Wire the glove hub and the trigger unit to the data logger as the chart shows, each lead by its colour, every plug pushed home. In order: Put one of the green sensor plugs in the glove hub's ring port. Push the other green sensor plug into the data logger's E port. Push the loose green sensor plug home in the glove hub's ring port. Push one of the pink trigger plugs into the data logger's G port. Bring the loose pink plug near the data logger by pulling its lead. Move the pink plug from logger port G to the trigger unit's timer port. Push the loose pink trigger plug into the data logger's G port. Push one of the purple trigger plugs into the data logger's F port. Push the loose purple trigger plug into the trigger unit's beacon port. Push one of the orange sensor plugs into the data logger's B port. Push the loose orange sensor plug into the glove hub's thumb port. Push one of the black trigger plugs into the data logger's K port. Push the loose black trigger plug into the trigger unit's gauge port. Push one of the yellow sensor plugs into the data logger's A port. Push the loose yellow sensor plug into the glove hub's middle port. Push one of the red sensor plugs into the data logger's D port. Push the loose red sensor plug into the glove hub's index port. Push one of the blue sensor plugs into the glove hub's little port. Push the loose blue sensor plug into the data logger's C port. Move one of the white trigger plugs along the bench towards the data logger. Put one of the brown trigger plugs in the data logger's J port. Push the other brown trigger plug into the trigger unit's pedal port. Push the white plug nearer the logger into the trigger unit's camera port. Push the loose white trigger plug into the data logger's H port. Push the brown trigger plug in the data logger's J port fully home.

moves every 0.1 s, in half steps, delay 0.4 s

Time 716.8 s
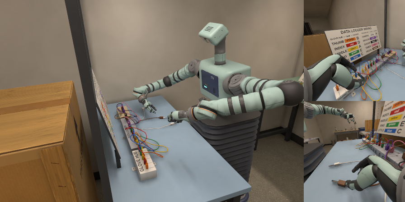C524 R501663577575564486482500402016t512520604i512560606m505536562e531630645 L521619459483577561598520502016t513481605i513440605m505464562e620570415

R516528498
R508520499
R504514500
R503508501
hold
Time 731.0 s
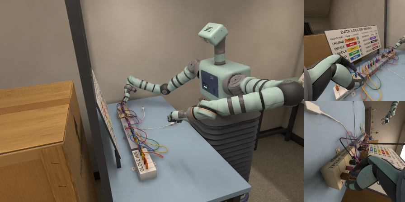C524 R439655608439576478528495404018t512519604i512563605m505537565e526640627 L521619459483577561598520502016t513481605i513440605m505464562e620571415

R577472434513494458500i500497499
R584480425514494451500e487466527
R584490420517494446500e478462515
R584504420517492441500e472460505
R582518421518492439500e468464491
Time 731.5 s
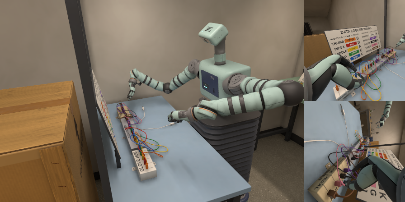C524 R455644600455588483529496404017t512519604i512561606m505536562e529638636 L521619459483577561598521502016t513481605i513440605m505464562e620571415

R580530422522494437500e467474477
R578536422522496439500e468484464
R577538425521496441500e472496453
R574534428519496447500e479504448
R570532432518498454500e485512448
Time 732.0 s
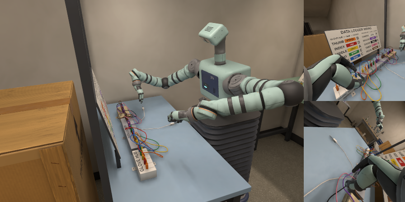C524 R480646578506600500532498405016t512519604i512559605m505536562e522628636 L521619459483577561598521502016t513481605i513440605m505464562e620571415

R567528438514498460500e492518449
R564526441512498467500e498524453
R560522445510498472500
R552520453510500477500
R541514464508500482500
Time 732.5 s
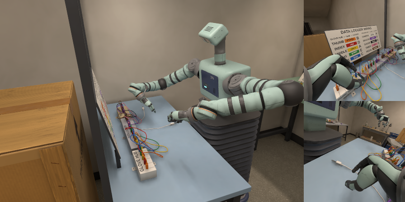C524 R501656559553582520535500406016t512519604i512559605m505536562e517630623 L521619459483577561598520502016t513481605i513440605m505464562e620570415

R528508478504500488500
R517504489501500493500
hold
hold
hold
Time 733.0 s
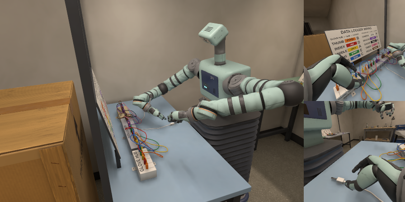C524 R516661546570566528536500407016t512519604i512559605m505536562e517635613 L521619459483577561598521502016t513481605i513440605m505464562e620571415

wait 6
R502498504
hold
hold
R507504506
R515512509500498500500
R528522515500496500500
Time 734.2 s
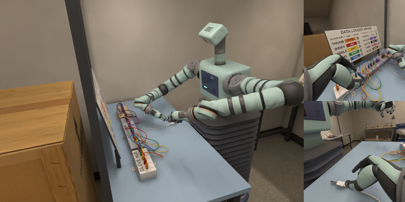C524 R517662545571564528536500407016t512519604i512559605m505536562e518635613 L521619459483577561598521502016t513481605i513440605m505464562e620571415

R536530520500496500500
R534532520500496500500
R528532515500496500500
R516528508
R507522506
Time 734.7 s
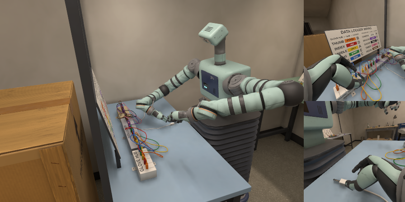C524 R522667548571564530538500408016t512519604i512559605m505536562e521639616 L521619459483577561598521502016t513481605i513440605m505464562e620571415

R503514503
R503508501
hold
hold
hold
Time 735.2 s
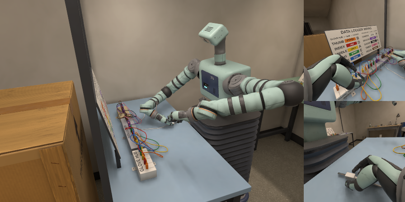C524 R526674550571564531540500408016t512519604i512559605m505536562e525643617 L521619459483577561598521502016t513481605i513440605m505464562e620571415

Rt500504500i500496500
R501498502
hold
Rt500503500i500496500
Rt500503500i500496500
Rt500503500i500496500
Rt500503500i500496500
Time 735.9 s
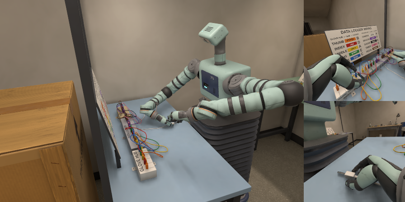C524 R526675550570564531540500408011t513522604i512556605m505536562e525643617 L521619459483577561598521502016t513481605i513440605m505464562e620571415

Rt500503500i500496500
Rt500503500i501495500
Rt501504499i501496499
Rt501513496i502487495m500500498
Rt502521491i503480490m500500497
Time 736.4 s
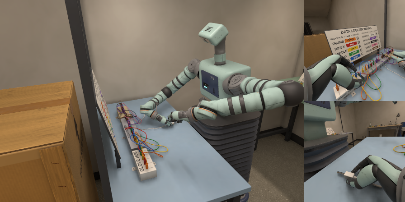C524 R526675550570564531540500408006t513526604i513552605m505536562e525643617 L521619459483577561598521502016t513481605i513440605m505464562e620571415

Rt502523491i504479490
Rt503523491i503478490m500500497
Rm500500497
hold
Rm500500497
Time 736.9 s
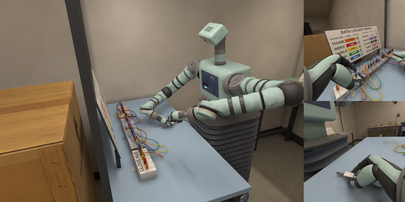C524 R526675550570564531540500408002t512528604i517549605m505536560e525643617 L521619459483577561598521502016t513481605i513440605m505464562e620571415

hold
hold
R501490502m500500498e501502497
R501480502
R503466501
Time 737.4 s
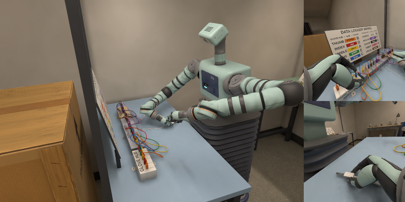C524 R526675550570564531540500408002t512528604i513549605m505536556e525643617 L521619459483577561598521502016t513481605i513440605m505464562e620571415

R503452501m500501499
R502438504498504505500
R500424504496510510500
R502410506494516518500e493476535
R502396506493522525500t505523491e494472539
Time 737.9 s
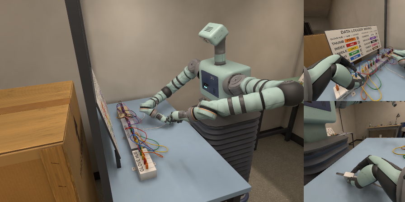C524 R526670549570564531540500408002t512528604i513549605m505537554e523641618 L521619459483577561598521502016t513481605i513440605m505464562e620571415

R502390506492524529500e487462538
R502390506493526531500e481452534
R504390505493524531500e476444527
R504388505494520533500e471434514
R502388506493510535500
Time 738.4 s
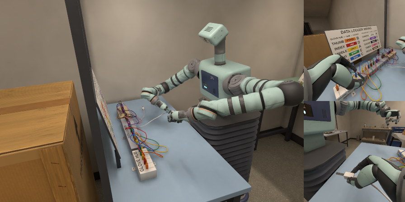C524 R526646550561577518526502404003t513528604i513549605m505537553e520632628 L521618459483577561598521502016t513481605i513440605m505464562e620571415

R503390507489500537500
R504390509486490540500e471422497
R503390514485484543500e475426493
R502392514483484544500e482430492
R503394514483484542500e486434493
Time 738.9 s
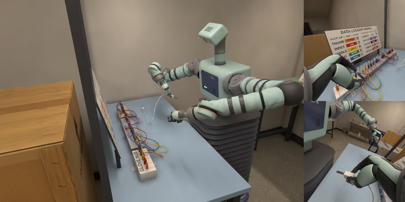C524 R525617550534594504510501400003t514528604i513549605m505537553e512613633 L521619459483577561598521502016t513481605i513440605m505464562e620571415

R503394514480484541500e490440491
R502394514478484541500t501522490m500500499e494444492
R502396514477486540500e496450491
R502396514475486539500e497456486
R500396515473488539500e496464484
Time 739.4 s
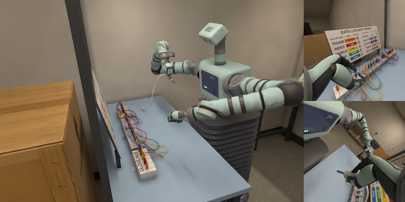C524 R524587553493599490525492403003t515528604i513549605m505537553e508593631 L521619459483577561598521502016t513481605i513440605m505464562e620571415

R500398515472488537500e494470481
R500398515471490536500e494470474
R500398515471490536500e493472473
R500400515469492534500e493474468
R499410513469494530500e492482464
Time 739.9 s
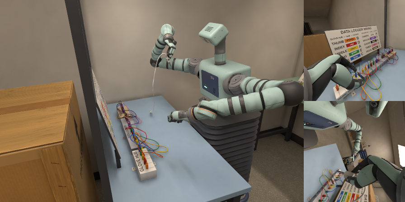C524 R523558556460585465542483411003t515528604i513550605m505537552e507580628 L521618459483577561598521502016t513481605i513440605m505464562e620571415

R497430510477496523500
R498454505485498515500
R500478504492498508500t500522491i504477489
R502492504
hold
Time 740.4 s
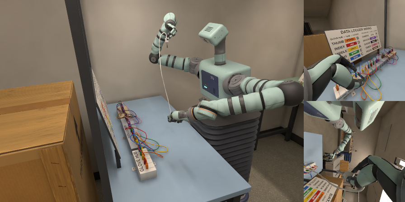C524 R522531559442556442556475421003t515528604i513550605m505537552e505573620 L521619459483577561598521502016t513481605i513440605m505464562e620571415

hold
hold
hold
hold
hold
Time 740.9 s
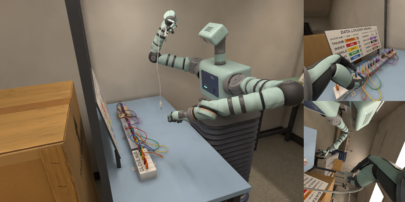C524 R522527559440551438558474423003t513528604i515550605m505537552e505572619 L521619459483577561598521502016t513481605i513440605m505464562e620571415

hold
hold
Rt505521491
hold
hold
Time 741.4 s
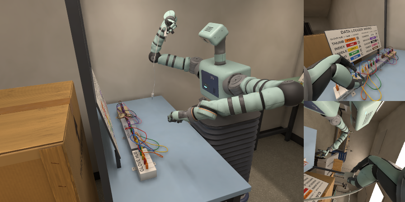C524 R522527559440551438558474422002t512528604i515550605m505537552e505572619 L521619459483577561598521502016t513481605i513440605m505464562e620571415

hold
hold
hold
hold
R506504498501500497500
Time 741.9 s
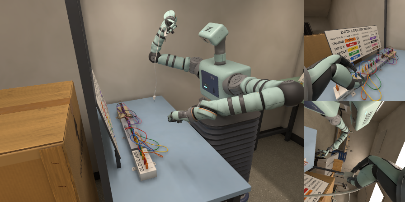C524 R522527559440551438558474422003t513528604i515550605m505537552e505572619 L521619459483577561598521502016t513481605i513440605m505464562e620571415

R510512494504500494500
R515522489509498490500
R519532483514496486500
R522536480515496483500
R522538480517498482500e497504493
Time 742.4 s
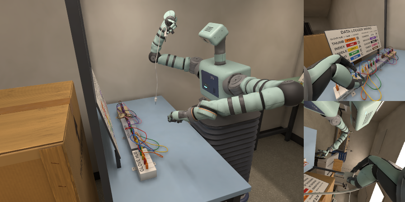C524 R522528558441552439557474422003t513528604i515550605m505537552e505572619 L521619459483577561598521502016t513481605i513440605m505464562e620571415

R513542484515502485500
R499548487513508488500
R481556495510518492500t505522491
R462562503507528497500
R453566506506532500500e505542528
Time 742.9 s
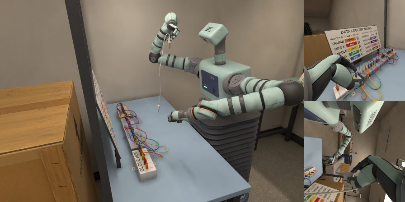C524 R527538553450568446555477420003t513528604i515550605m505537552e505573620 L521619459483577561598520502016t513481605i513440605m505464562e620571415

R451568507506534500500e505544524
R450570510506532498500e507550523
R447572513506528498500e508562525
R444578521503520497500e514586523
R443582530499512498500e520610518
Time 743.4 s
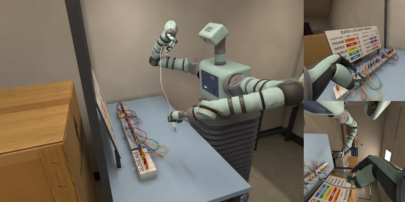C524 R518556553443574464534481408003t515528604i515549605m505537552e506584627 L521618459483577561598521502016t513481605i513440605m505464562e620571415

R441586535497508499500e530624509
R439588536498506496500e539626501
R440586538498506496500e549618493
R439586536497506497500e554612484
R440586533e555600475
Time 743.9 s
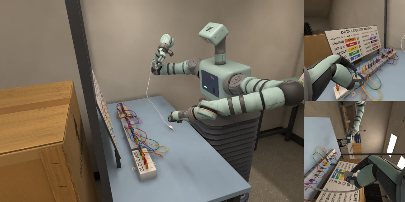C524 R502579559440576476515482403003t515528604i515549605m505537552e511610632 L521619459483577561598520502016t513481605i513440605m505464562e620571415

R442586533501504497500e552584468
R444580527504502498500
R447572519508496503500
R451566512510492504500
R453562506513490505500e512522465
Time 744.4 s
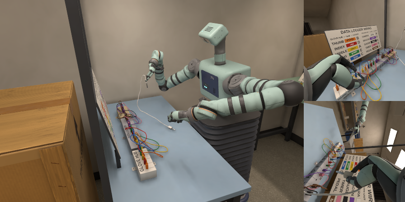C524 R485604568441578477510478403003t515528604i515549605m505537552e526640627 L521619459483577561598521502016t513481605i513440605m505464562e620571415

R455558506514488507500e506518463
R455558506514488507500e502512467
R455558506514488507500e500508470
R455556506512488508500e499506470
R460550503509490507500t501522491e498504473
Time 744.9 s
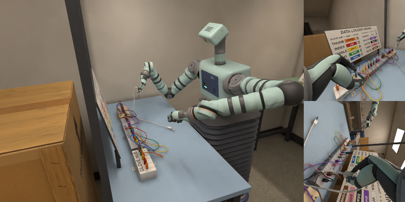C524 R470624572441578480516487402003t515528604i515549605m505537552e532648619 L521619459483577561598521502016t513481605i513440605m505464562e620571415

R470544501507494506500e499504477
R478536498503496503500e500504478
R483530496
R488526496
R490524497
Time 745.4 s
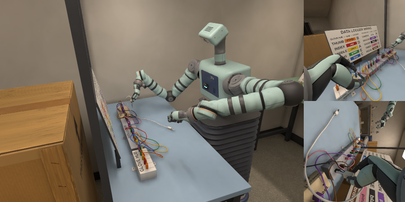C524 R458641574439577482527498404003t515528604i515550605m505537552e532650612 L521619459483577561598520502016t513481605i513440605m505464562e620571415

R492518497
R496510500
R498502501
hold
hold
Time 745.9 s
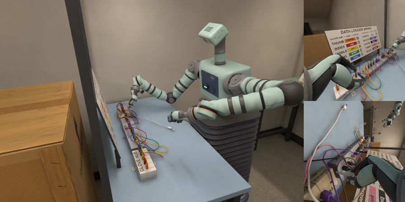C524 R453650573439577481528500404003t514528604i515550605m505537552e533651608 L521619459483577561598521502016t513481605i513440605m505464562e620571415

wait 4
R499498503
R495500504
R490502508
R488504513
R489502520
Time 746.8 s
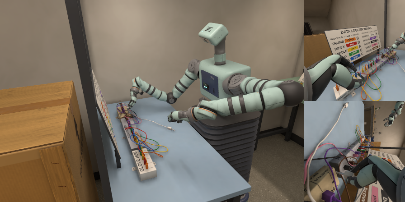C524 R453651572438577482528500404003t514528604i515550605m505537552e533651608 L521619459483577561598521502016t513481605i513440605m505464562e620571415

R491498525
R492498529
R492496529e493494505
R495496526
R496498517
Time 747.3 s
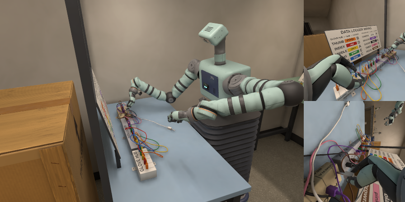C524 R449652576439577482528500404003t514528604i515550605m505537552e531650610 L521619459483577561598521502016t513481605i513440605m505464562e620571415

R497498503
R500496489
R500496478
R499496472
R496496474
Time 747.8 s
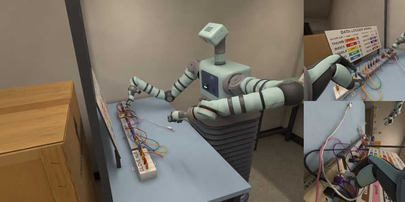C524 R447652582438577482528500404003t514528604i515550605m505537552e530649611 L521619459483577561598521502016t513481605i513440605m505464562e620571415

R492496480
R493496488
R496496495
hold
R501498502
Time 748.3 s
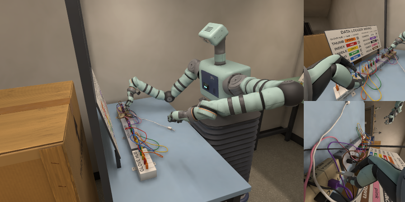C524 R446652575439577482528500404003t514528604i515550605m505537552e528648608 L521619459483577561598521502016t513481605i513440605m505464562e620571415

hold
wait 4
R503492501
R503486501
R504482500
R506480500
